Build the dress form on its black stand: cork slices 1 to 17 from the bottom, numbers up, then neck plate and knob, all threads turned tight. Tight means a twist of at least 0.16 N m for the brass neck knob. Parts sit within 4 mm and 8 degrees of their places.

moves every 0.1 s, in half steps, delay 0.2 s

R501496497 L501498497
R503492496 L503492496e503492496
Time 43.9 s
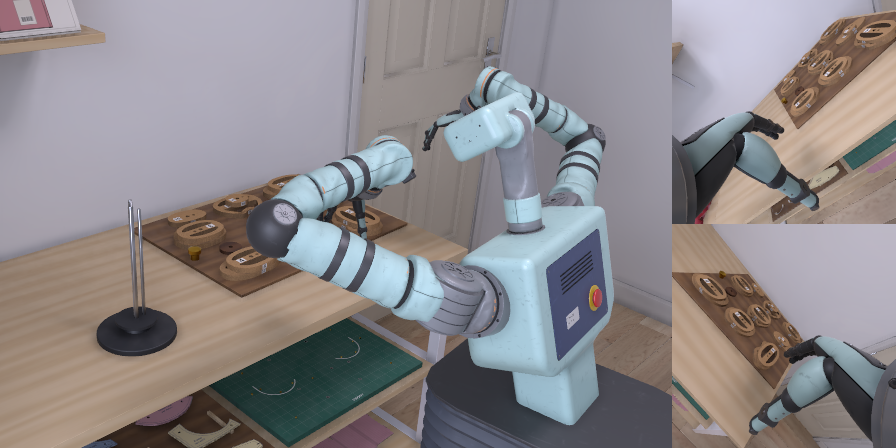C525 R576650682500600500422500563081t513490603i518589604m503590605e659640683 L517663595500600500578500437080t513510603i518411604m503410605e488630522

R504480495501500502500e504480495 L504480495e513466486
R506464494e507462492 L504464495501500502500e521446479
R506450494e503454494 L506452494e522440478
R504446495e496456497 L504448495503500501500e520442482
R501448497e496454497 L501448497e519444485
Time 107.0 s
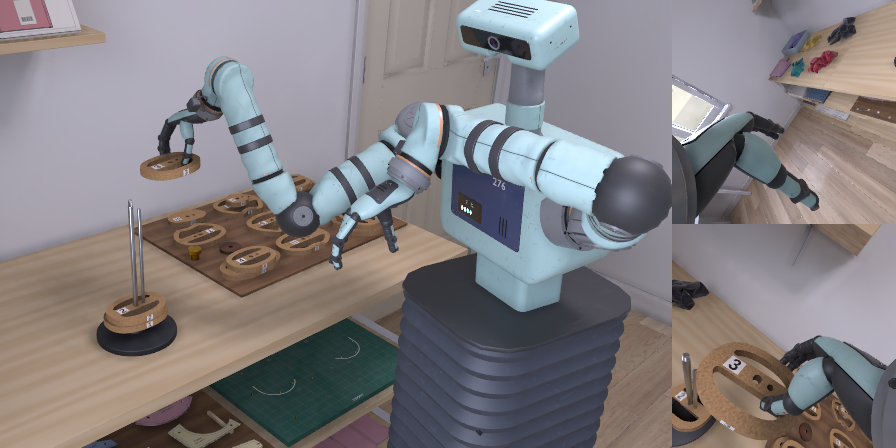C525 R430637611484597481423500564046t512510604i518569605m503567605e495656595 L522626499500600500586500551080t513510603i518411604m503410605e595581458

R452494435499508503500
R464496451499506503500
R482498476
hold
hold
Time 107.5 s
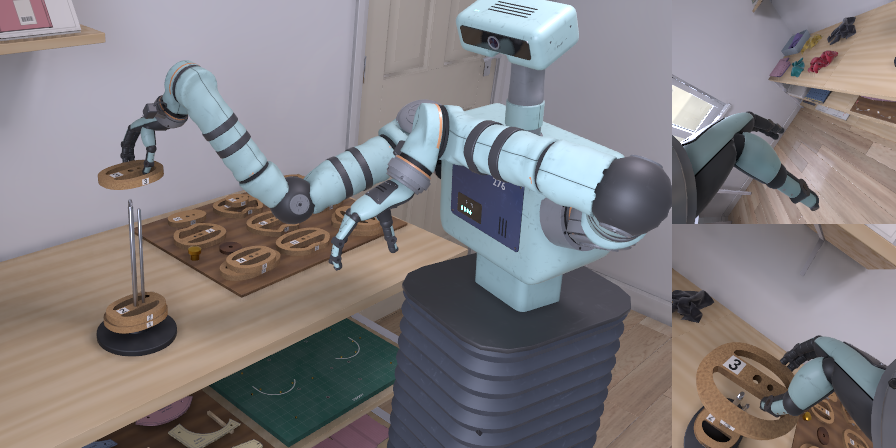C525 R417635593483597482428500570046t512510604i518569605m503567605e492647592 L521626499500600500586500551080t513510603i518411604m503410605e595581458

R501498502498500501500
hold
R503496501
hold
hold
hold
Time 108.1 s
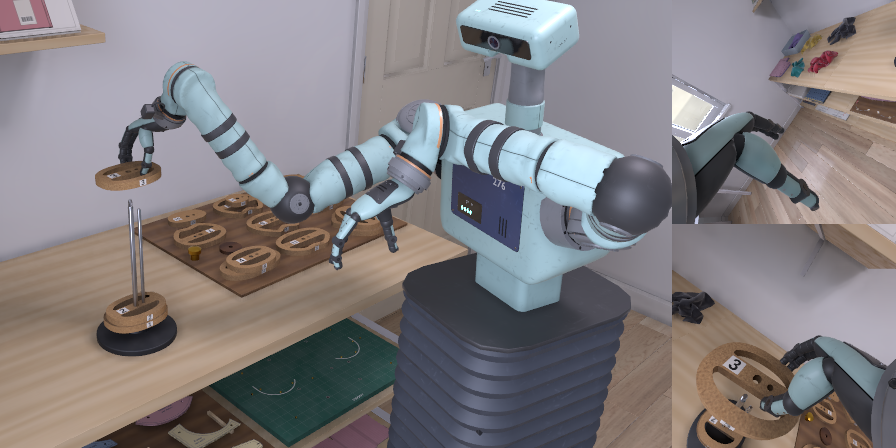C525 R417635593482597481428500570046t512510604i518569605m503567605e492647592 L522626499500600500586500551080t513510603i518411604m503410605e595581458

hold
hold
R504498503
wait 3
R501518502498500501500
R502538503
R502542503497500504500e509540520
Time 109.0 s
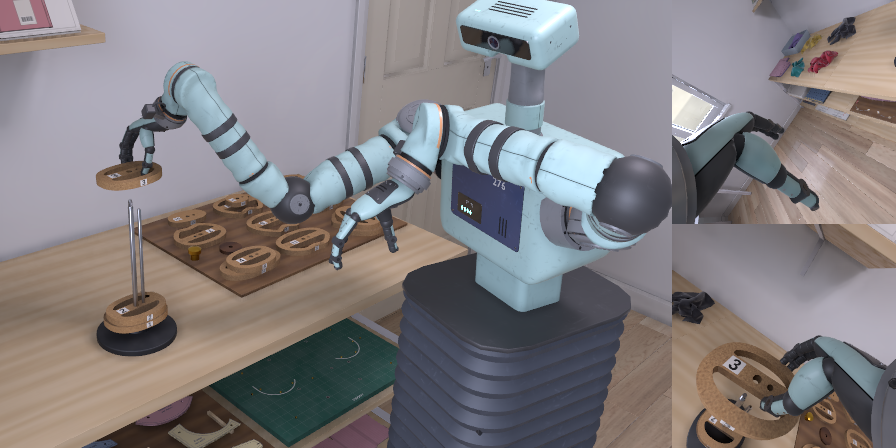C525 R417635593482597481428500570046t512510604i518569605m503567605e492647592 L522626499500600500586500551080t513510603i518411604m503410605e595581458

R502536503e507536521
R502528503e508522514
R504518503
R504512503
R504514503
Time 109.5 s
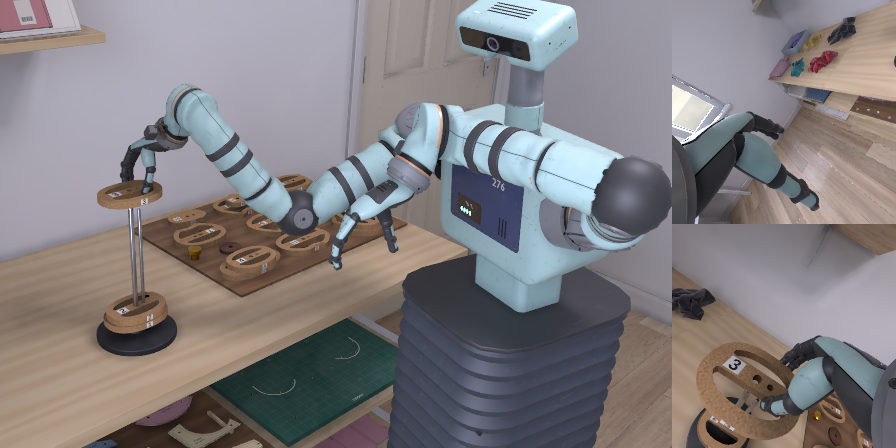C525 R417646594480596480428500570046t512510604i518569605m503567605e495656596 L521626499500600500586500551080t513510603i518411604m503410605e595581458

R503512501
R503508501
R501504502
R500504500
R502504499
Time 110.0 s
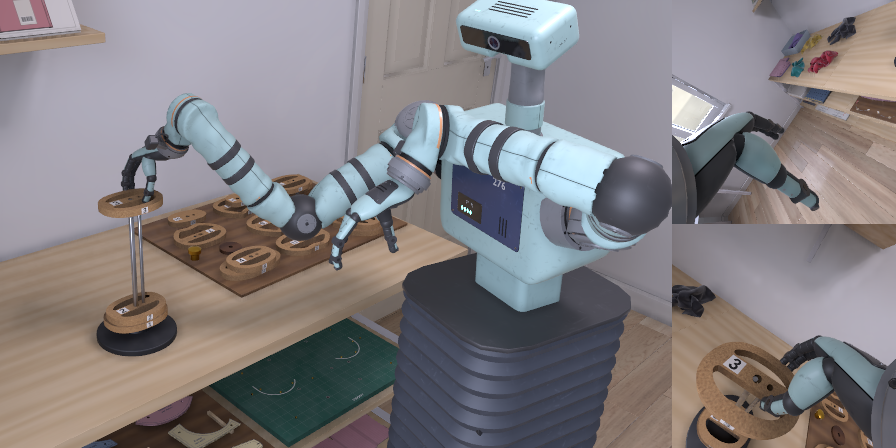C525 R417650594480596480428500570046t513510604i518569605m503567605e496658597 L522626499500600500586500551080t513510603i518411604m503410605e595581458

R503506501
hold
R501498502
hold
hold
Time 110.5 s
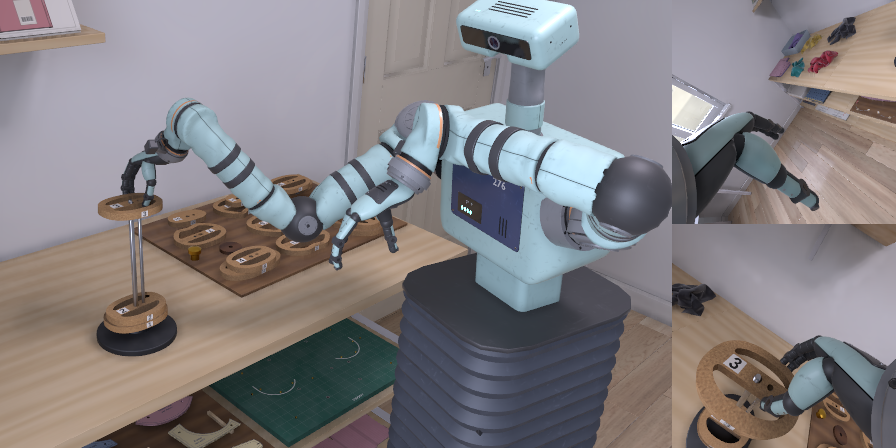C525 R417652594480596480428500570046t512510604i518569605m503567605e497659597 L522626499500600500586500551080t513510603i518411604m503410605e595581458

R503508501502500499500
R501522502503500498500
R501540502
R501560502
R501578502m501494499e521544530
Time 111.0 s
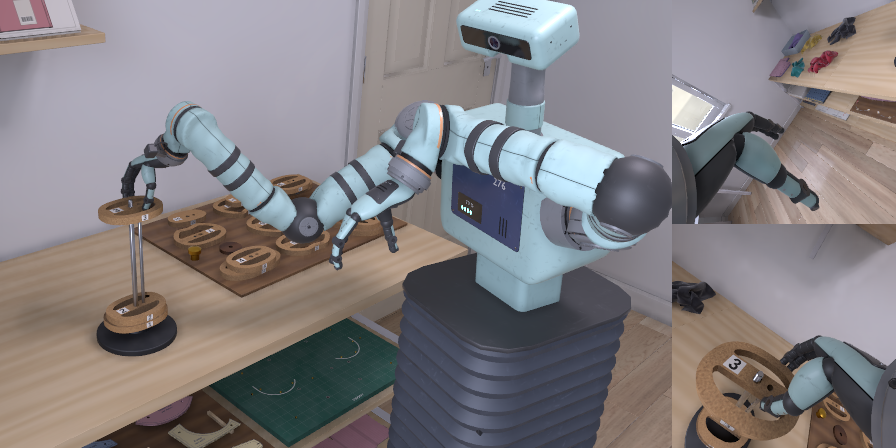C525 R417654594481596481428500570046t512509604i518569605m503567605e497660598 L522626499500600500586500551080t513510603i518411604m503410605e595581458

R501592502e525546537
R502596503e527544536
R502596503e526538534
R501598502e525532532
R501596502e521526530
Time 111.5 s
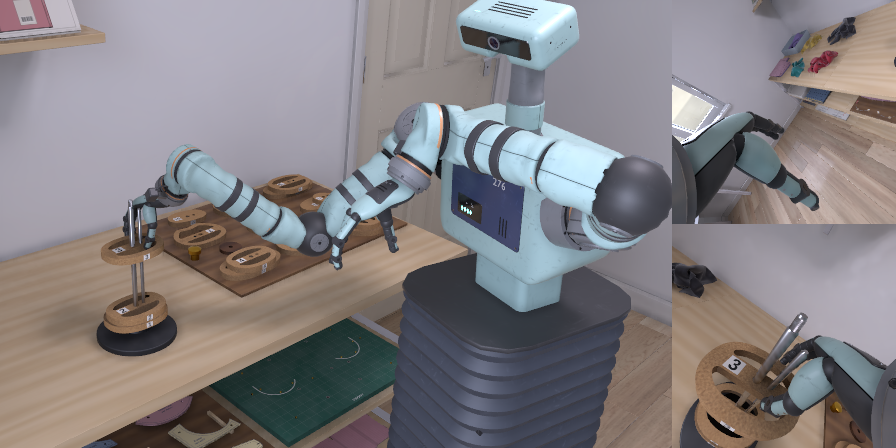C525 R417676594481596482428499570046t512509604i518569605m504567605e504672605 L522626499500600500586500551080t513510603i518411604m503410605e595581458

R502582503e516520525
R504564503
R502542503
R501524502t501517498i500489499m500495500
R501510502t500506500i500496500m500498500
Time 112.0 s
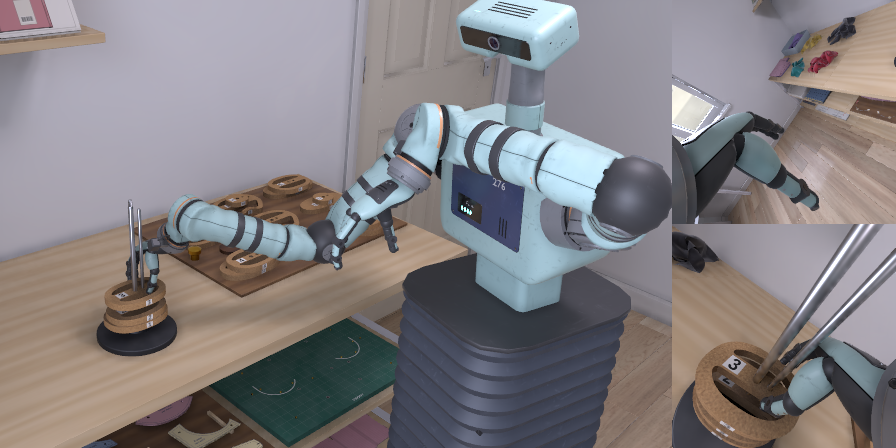C525 R417701594481596482428499570046t512509604i518569605m504567605e509679612 L522626499500600500586500551080t513510603i518411604m503410605e595581458

R501502502t500499500i500501500m500501500
Rt500499500i500501500
Rt500499500i500502500m500502500
Rt500498500i500503500m500503500
Rt500495500i500505500m500506500
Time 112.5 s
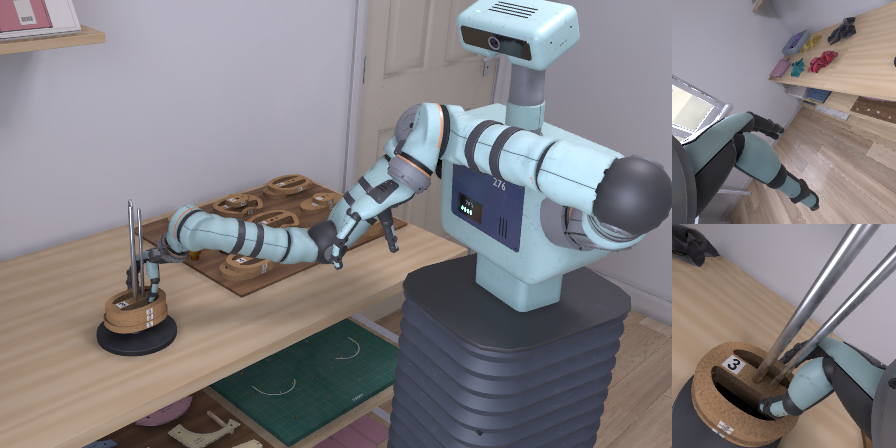C525 R417705594481596481428499570050t512507604i518570605m504568605e510679613 L522626499500600500586500551080t513510603i518411604m503410605e595581458

R503496501t500496500i500503500
R503494501t500498500m500504500
R503478501
R505464504t500501500
R519466517
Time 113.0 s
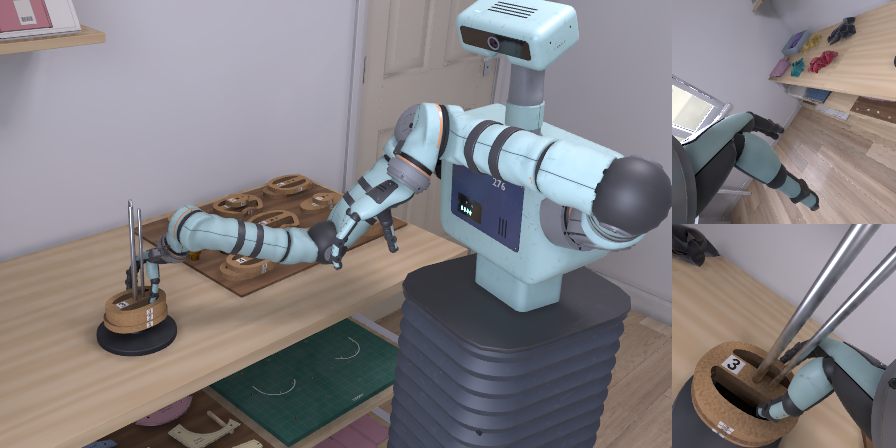C525 R417705594481596481428499570059t512503605i518575605m504574605e510679613 L522626499500600500586500551080t513510603i518411604m503410605e595581458

R535474533
R552484553
R565488567e548536537
R568492577e547532561
R566494578t501500500i500501500m500501500e547528561
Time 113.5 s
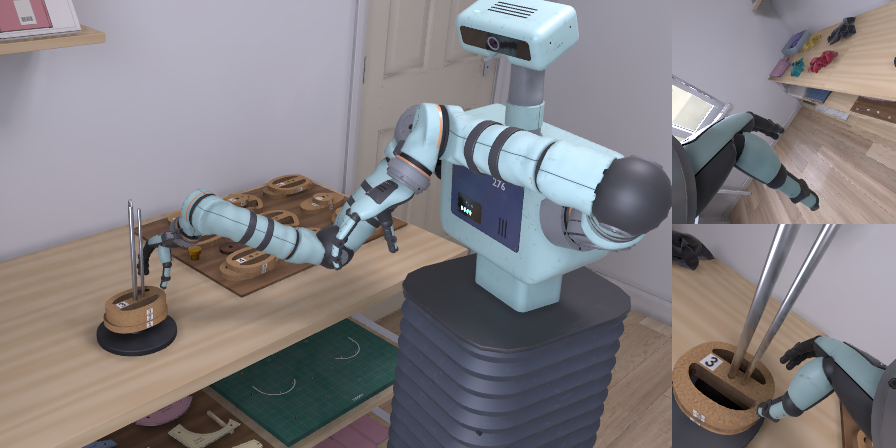C525 R424698601481596481428499569059t512503604i518575605m504575605e515683615 L522626499500600500586500551080t513510603i518411604m503410605e595581458

R564496579e549526551
R560500583e551522547
R557502585501498497500e551516550
R555504586e550510552
R551506588e551508554
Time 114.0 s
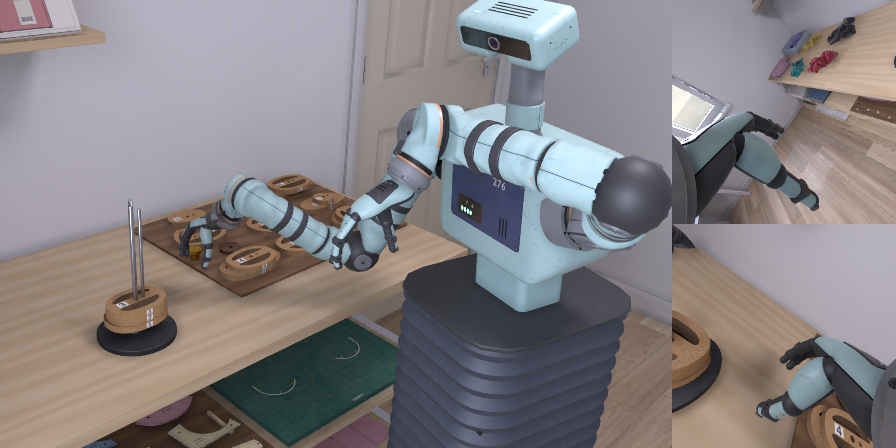C525 R441697622481596481428499570060t513503605i518575605m504576605e530692630 L522626499500600500586500551080t513510603i518411604m503410605e595581458

R550506589500498500500e552504556
R549506587e554500557
R549506587e553494555
R546508582502498499500
R541510573
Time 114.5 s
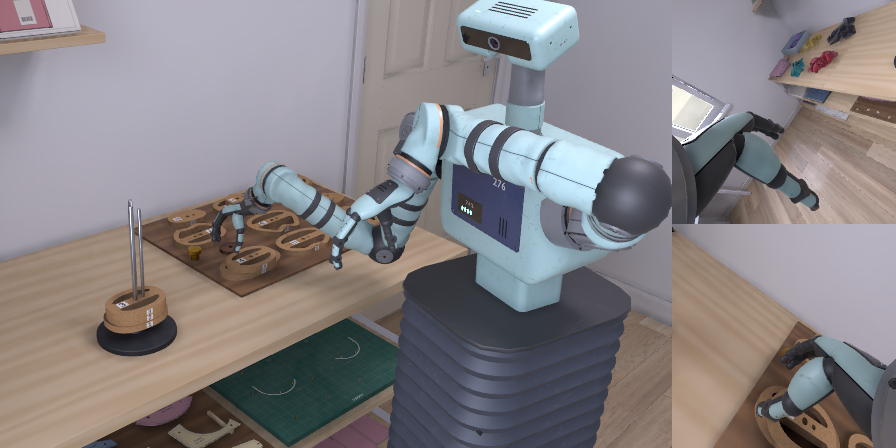C525 R455699646482596481427500568060t513503605i518575605m504576605e545693645 L522626499500600500586500551080t513510603i518411604m503410605e595581458

R532512558
R525512541
R521514534
R518514529
R511508517
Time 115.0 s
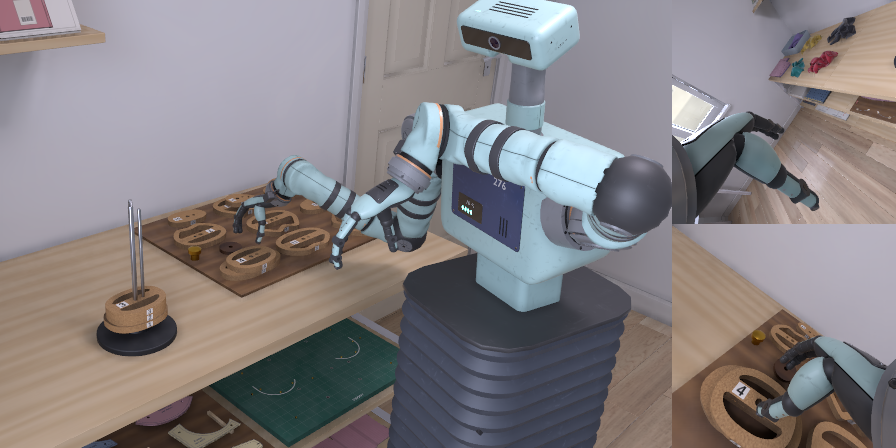C525 R464703664482597481426500567060t513503605i518575605m504576605e558691656 L522626499500600500586500551080t513510603i518411604m503410605e595581458

hold
R503498501
hold
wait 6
R499496498
hold
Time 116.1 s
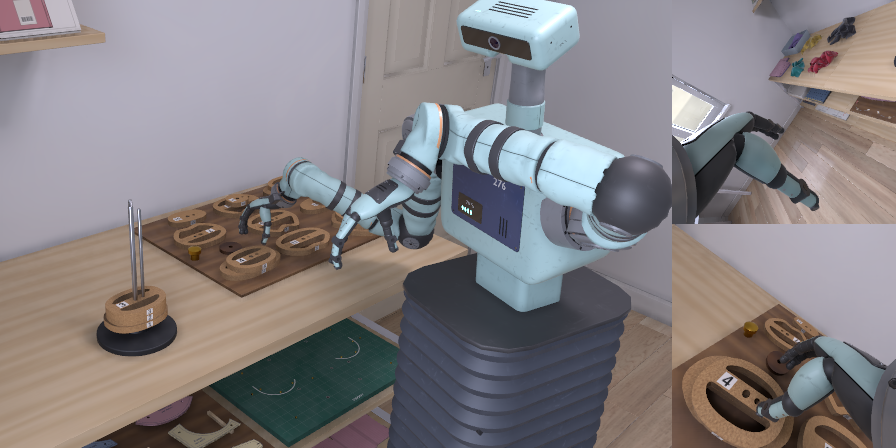C525 R467705668482597481426500567060t513503605i518575605m504576605e561690658 L522626499500600500586500551080t513510603i518411604m503410605e595581458

hold
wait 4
R506518499
R508538498
R508536498
R504526500t500502500i500498500m500498500
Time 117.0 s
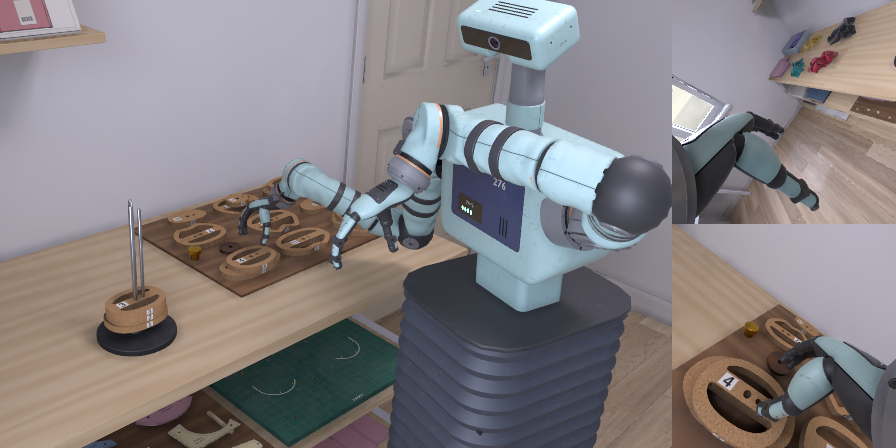C525 R467707668482597481426500567060t513503605i518575605m504576605e562690657 L521626499500600500586500551080t513510603i518411604m503410605e595581458

R503522501t500505500
R502516499t500502500
R502508499t500505500i499497500m500498500
Rt500499500i500499500m500499500
hold
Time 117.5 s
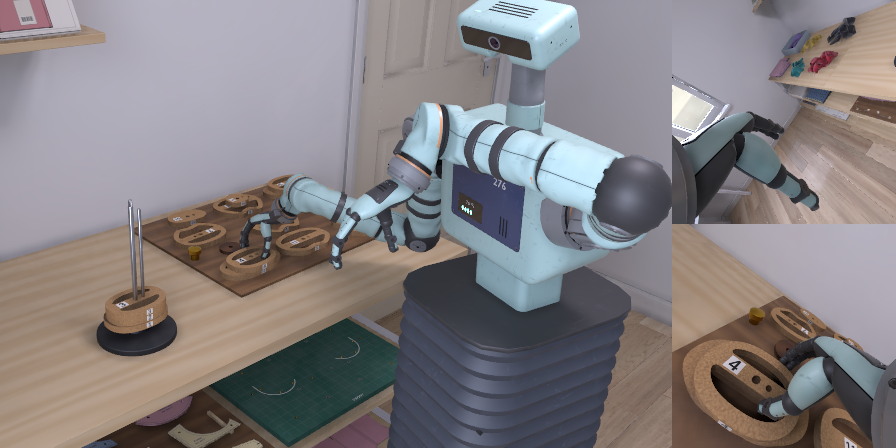C525 R467715668482597481426500567055t513506605i518574605m504574605e565691656 L522626499500600500586500551080t513510603i518411604m503410605e595581458

Rt499499500m500497500
Rm500495500
Rm500495500
Rm500495500
Rt500505500i500497500m500499500
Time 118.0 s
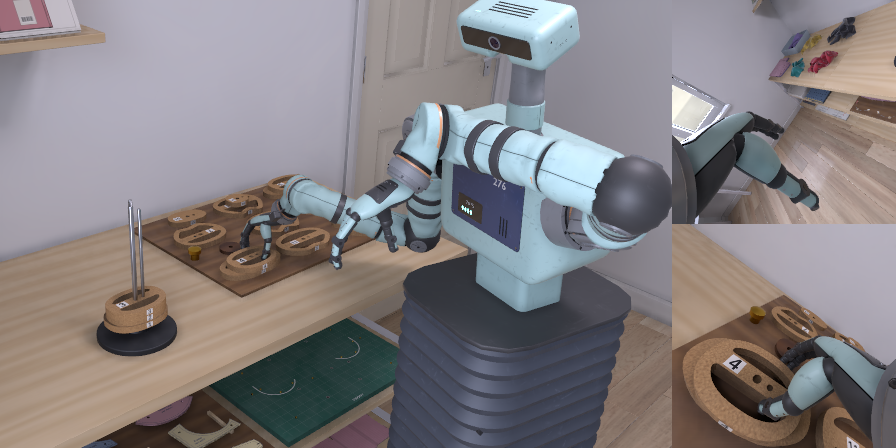C525 R467716668482597481426500567053t513506605i518573605m504570605e565691656 L522626499500600500586500551080t513510603i518411604m503410605e595581458

Rt501510500i499494500m500499500
Rt501512499i499493500m500498499
Rt501512499i500492500m500495499
Rt500512499i500491500m500494499
Rt500513499i500490499m500493499
Rt500514499i500490499
